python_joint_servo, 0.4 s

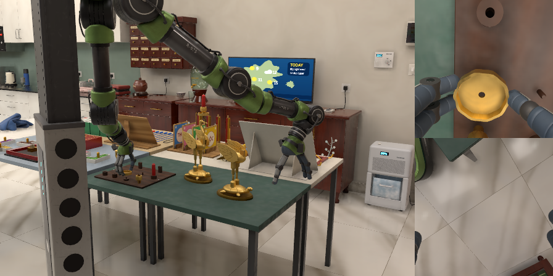R joints 4 46 29 -3 -115 -4, 629 -259 928, 0 0 -100, 100 0 0, 126, tips 0 -75 146, 12 74 147, -12 74 147. L joints 68 -1 75 33 -48 124, 273 579 777, -2 -2 -100, 87 48 -2, 47, tips 0 31 145, 12 -32 146, -12 -34 147. Torso joints 764. Base. Camera -312 -1371 1377, 46 86 -21, 88 -47 1
right.servo_j([0.063, 0.807, 0.510, -0.045, -2.015, -0.067])
right.gripper.move(0.126)
right.move_thumb(0.000, -0.075, 0.146)
right.move_index(0.012, 0.074, 0.147)
right.move_middle(-0.012, 0.074, 0.147)
left.servo_j([1.188, -0.012, 1.311, 0.574, -0.831, 2.170])
left.gripper.move(0.047)
left.move_thumb(0.000, 0.031, 0.145)
left.move_index(0.012, -0.032, 0.146)
left.move_middle(-0.012, -0.034, 0.147)
torso.move(0.764)
base.move(0.000, 0.000, 0.000)

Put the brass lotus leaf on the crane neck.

right.servo_j([0.063, 0.809, 0.507, -0.044, -2.013, -0.067])
left.servo_j([1.187, -0.014, 1.316, 0.572, -0.833, 2.174])
left.gripper.move(0.032)
left.move_thumb(0.000, 0.009, 0.137)
left.move_index(0.012, -0.013, 0.142)
left.move_middle(-0.012, -0.012, 0.142)
torso.move(0.768)
